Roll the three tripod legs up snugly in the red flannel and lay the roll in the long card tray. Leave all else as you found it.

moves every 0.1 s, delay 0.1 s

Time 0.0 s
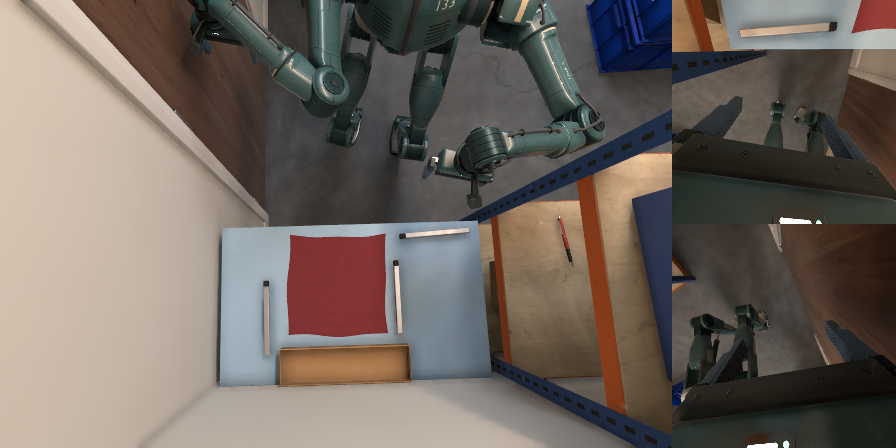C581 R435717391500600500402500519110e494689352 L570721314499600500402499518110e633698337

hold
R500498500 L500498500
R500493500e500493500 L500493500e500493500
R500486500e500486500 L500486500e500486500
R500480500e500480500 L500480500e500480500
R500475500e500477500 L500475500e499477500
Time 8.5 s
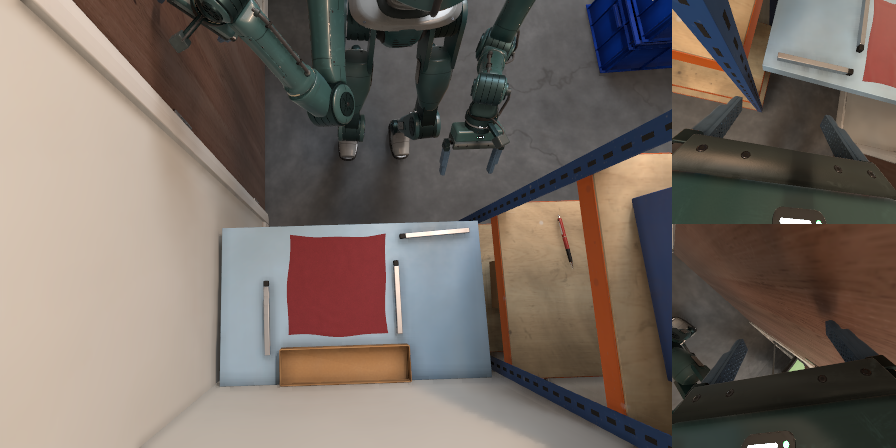C581 R428667381445572542429433522110e496692347 L584734323504582443400500494110e607733409

R497472495512502529500e475540530
R501473488511498531500e474539535
R504475479510494533500e473537539
R508479468507489535500e472533543
R513487456504483535500e472529546
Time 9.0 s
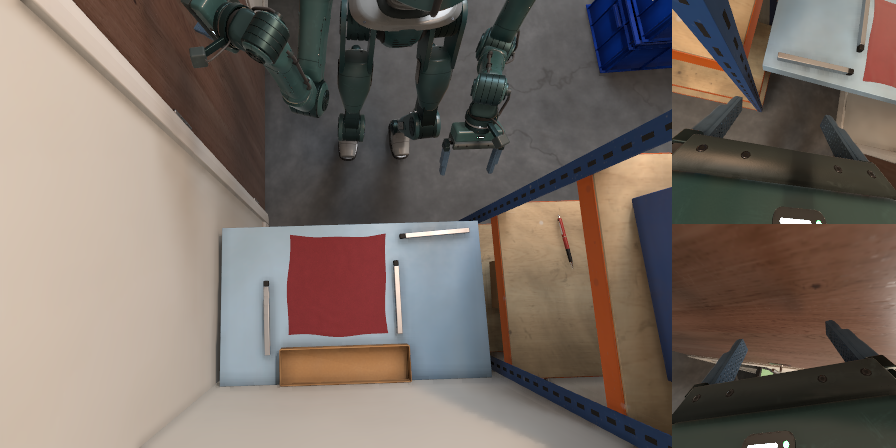C581 R428653376418523552477403506110e483714364 L585734323504582443400500494110e607733409

R519497445501475533500e473524549
R526511439500468529500e473520552
R533527439501463523500e473515554
R540544441502459516500e473510554
R548562442503454505500e477504549
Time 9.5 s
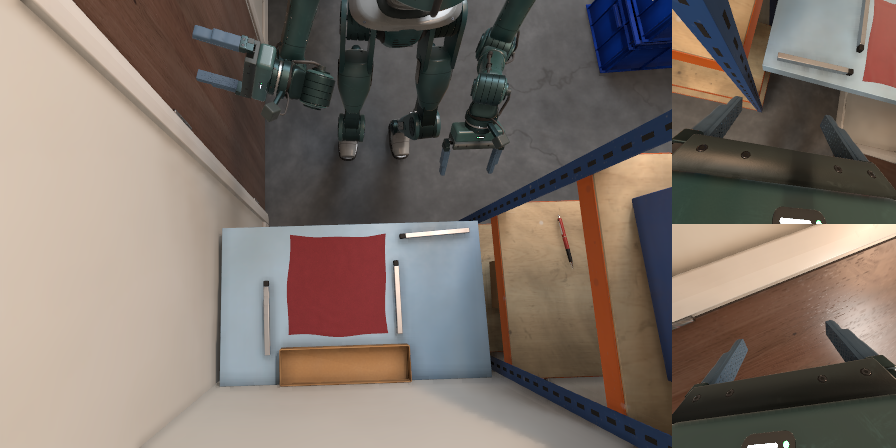C581 R440655347405469507532406507110e468726390 L584734323503582443400500494110e607733409

R556576443503451490500e487502535
R561579448502454475500e500503517
R561572456503463465500e512505502
R556561466504472462500e519506495
R549552475505481461500e522507494
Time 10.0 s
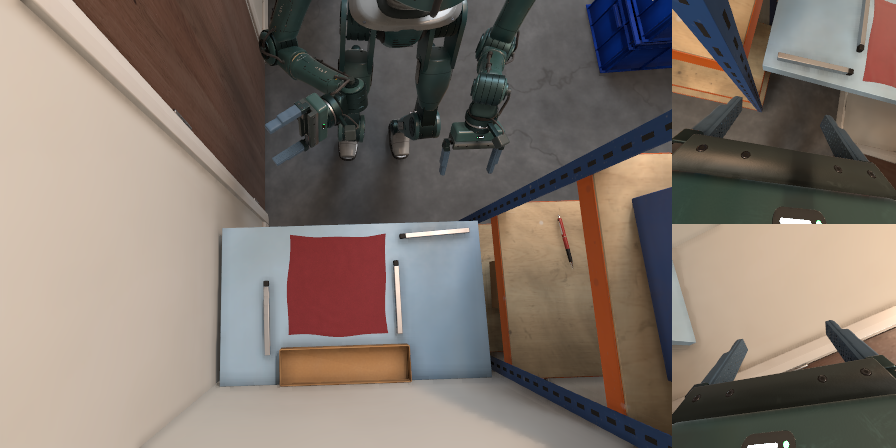C581 R470692319425489435496402521110e464728405 L584734323504582443400500494110e607733409

R540547483507489462500e525507494
R533542489509494463500e526506496
R529538493509498465500e526506498
R528534497509500467500e526505498
R529529500510500469500e524504499
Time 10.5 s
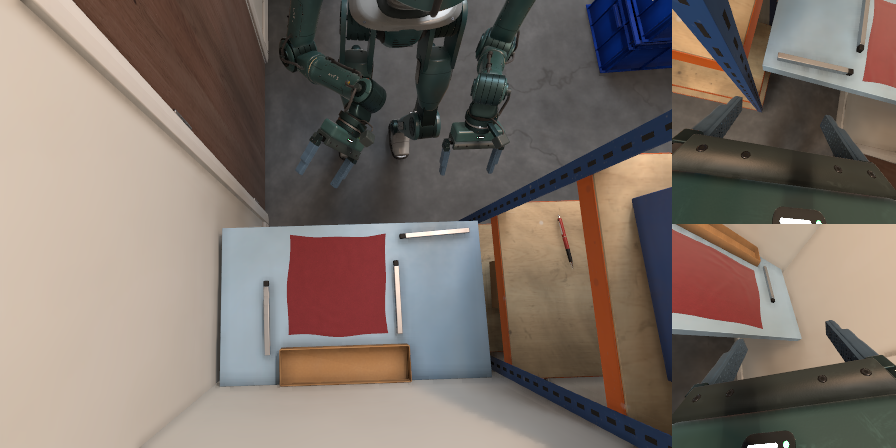C581 R492719311453547425428431503110e479732403 L584734323504582443400500494110e607733409

R529524502509500472500e523503499
R529520503508500474500e521502500
R528516503508500477500e519501500
R526512504507500479500e517500499
R523509504506501482500e514500500
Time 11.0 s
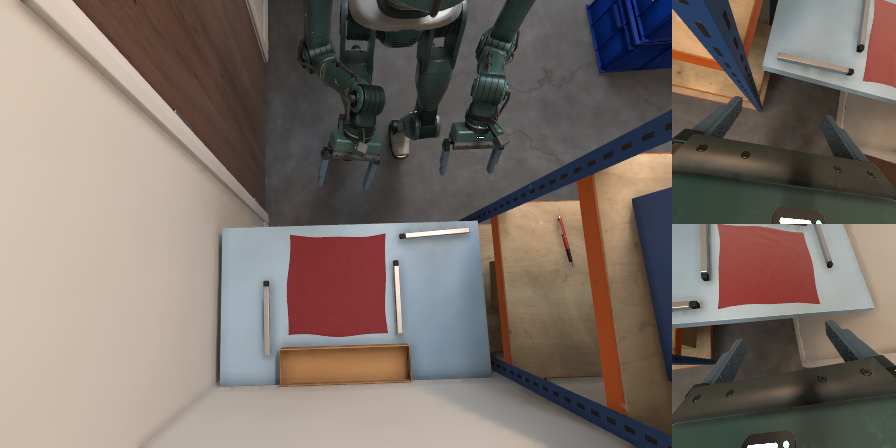C581 R506730312480573434405469495110e488733403 L584734323504582443400500494110e607733409

R520507504506501485500e512500500
R517504503505500488500e510500499
R514503503503500490500
R509501502502500493500
R505500501501500496500
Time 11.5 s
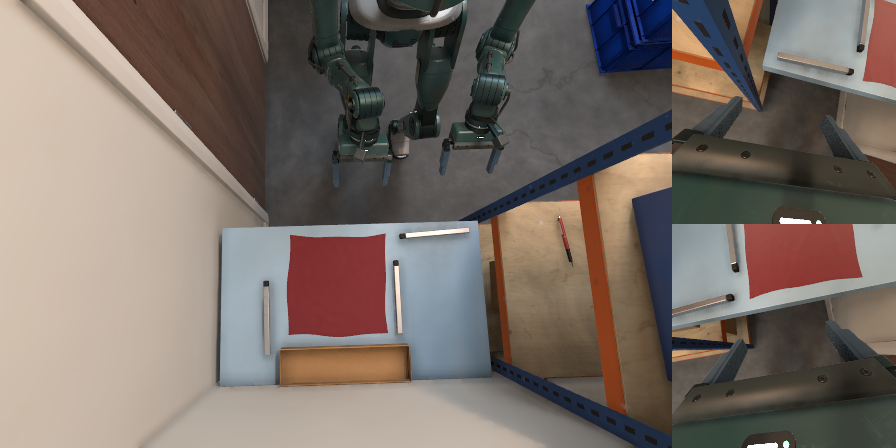C581 R516734314500581442400496495110e495733403 L584734323504582443400500494110e607733409

R502500500
hold
hold
hold
B504497501
B511492502
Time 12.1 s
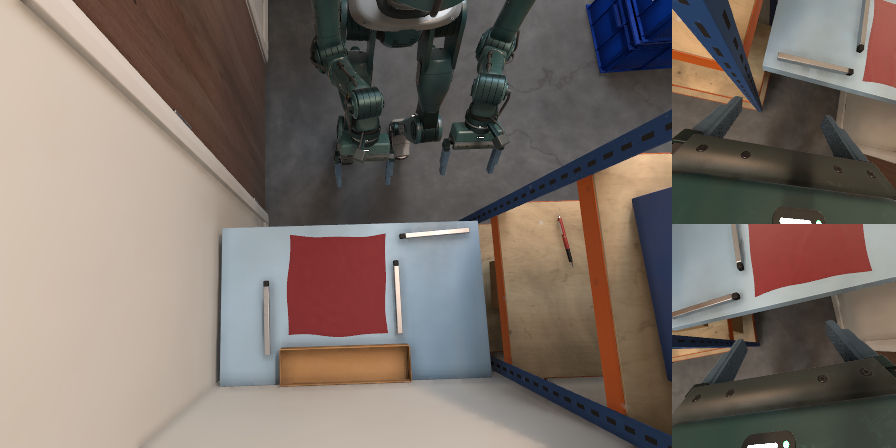C581 R517734314503582442400500495110e496733403 L584734323504582443400500494110e607733409

B521486503
B529480505
B536475506
B542470507
B547467508
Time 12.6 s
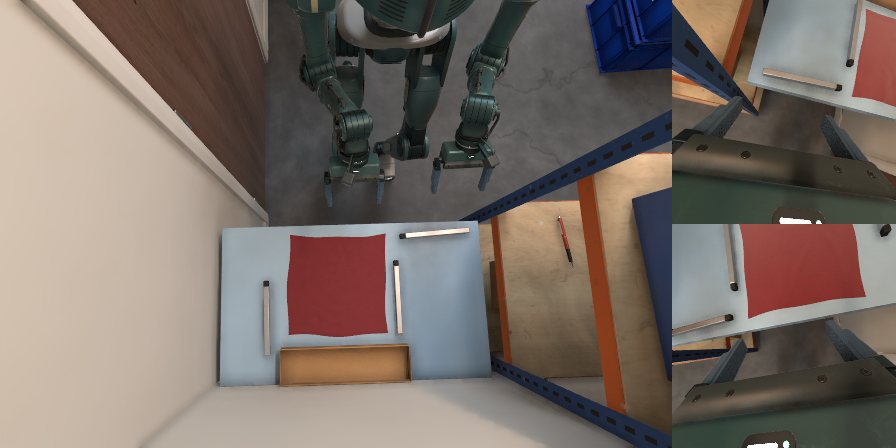C581 R509734297504582442400500493110e486733385 L576734307505582443400500492110e597733393

B550466509
B551465509
B551465509
B549466509
B545469508
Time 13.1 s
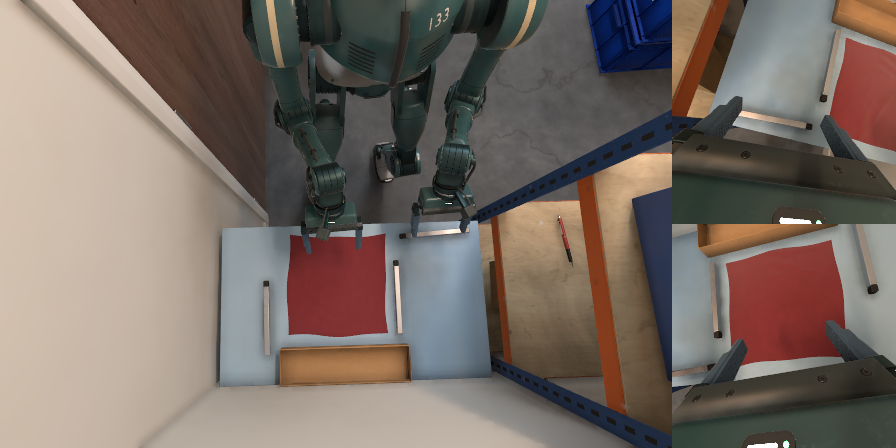C581 R498734270506582443401500490110e473733361 L564734282506582443401500489110e584733372

B540472507
B534476506
B527482505
B518488503
B509494501
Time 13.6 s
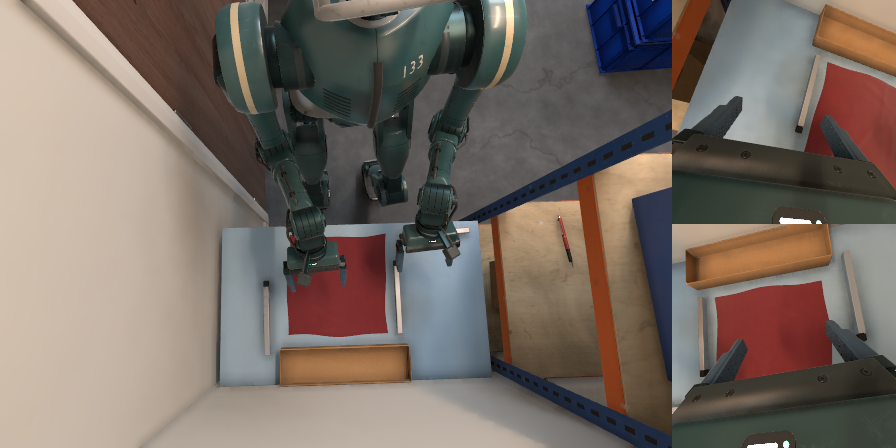C581 R490734249507582443401500487110e462733338 L556734263508582443401500487110e573733352

hold
hold
hold
hold
R498501499501500500489 L499501499500500500489
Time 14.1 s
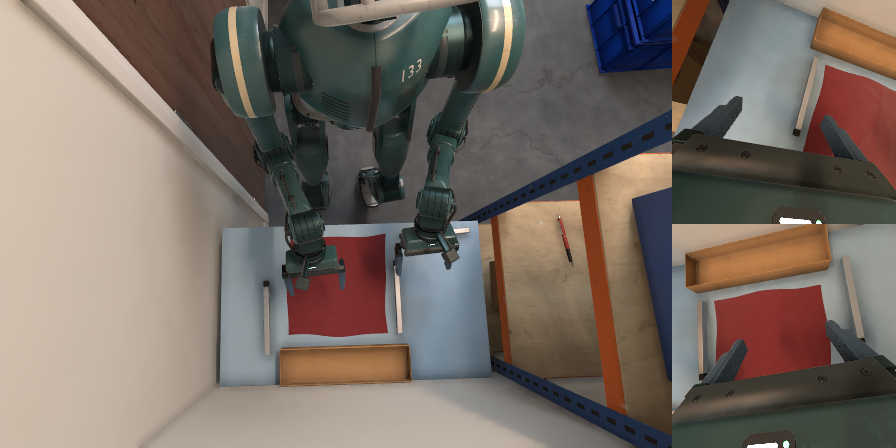C581 R489734248507582443401500487110e461733335 L556734262508582443401500487110e571733350

R490505495503501500500 L495505495502501500500
R479511489506501501472 L491510489503502500476
R469517483509502501500 L487515484504502500500
R463519480511502501473 L485518481505503501472
R460520480512502501500 L483520479506503501500
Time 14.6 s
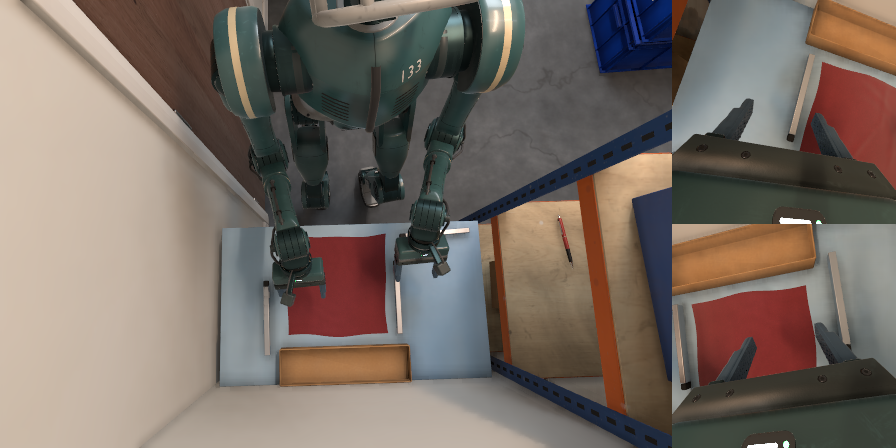C581 R479739242505587451401500490078e459732331 L551739256506585447401500489077e569732346

R459521480512502501475 L483520479506503500476
R461520480511503501500 L483518481505503500500
R465517482510503501484 L486515484505503500485
R472514485508502501500 L489512487504502501500
R478511489506501501500 L491510489503502501500
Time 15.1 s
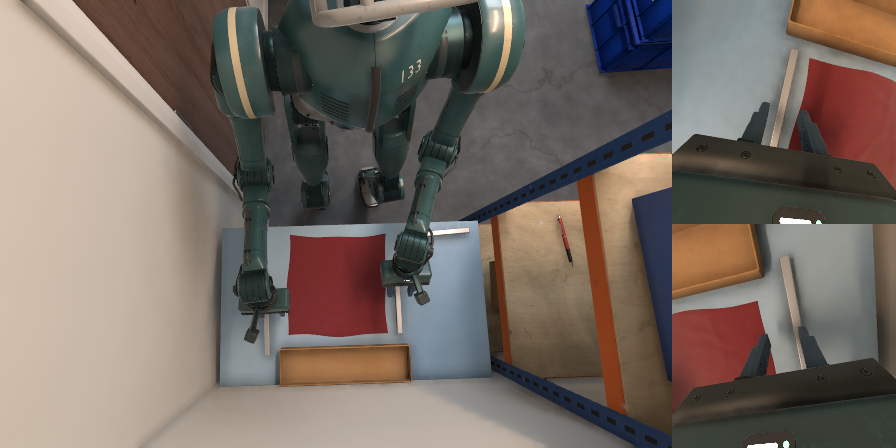C581 R459749232502595470400500494040e451728318 L543749246503590456400501494040e564729336

R488506494 L495506494
hold
R500499500500500500500
hold
R500500500
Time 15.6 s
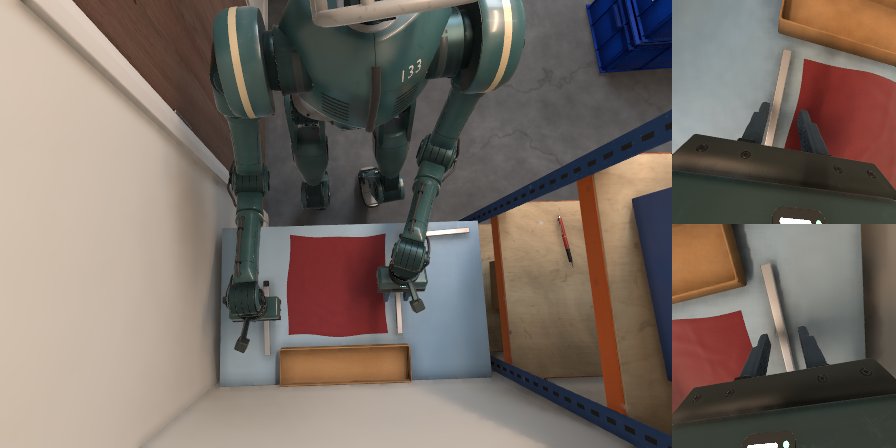C581 R455751230502597474400500495040e449726314 L542751244502591458400500496040e563728333

hold
hold
R501500500
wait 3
L504500502
L508500503500501500500
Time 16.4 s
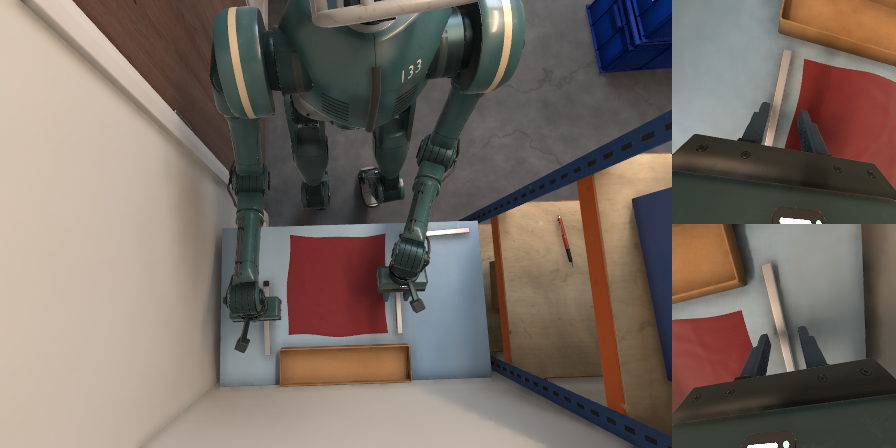C581 R455751230501597474400500495040e449726314 L542751244502591458400500496040e563728333

L507500502
hold
hold
hold
L500502501
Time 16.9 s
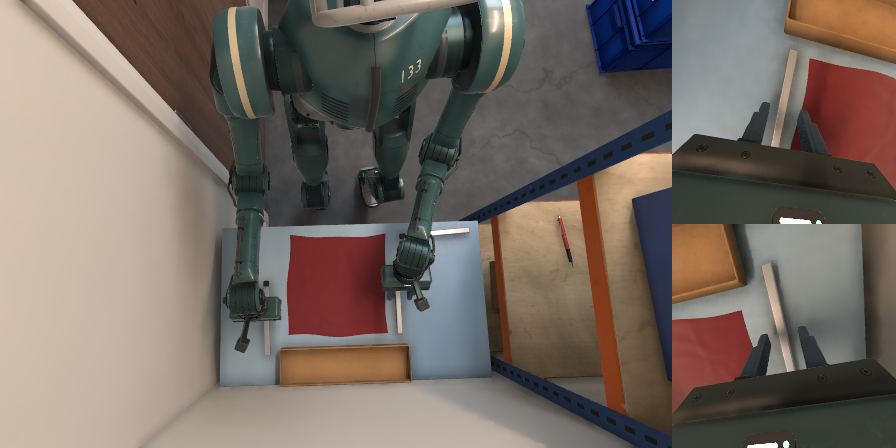C581 R455751230501597474400500495040e449726314 L544751245501591458400500497040e565729334

L501504501500499500500
L501505501
L501506500
L501506500
L500506500
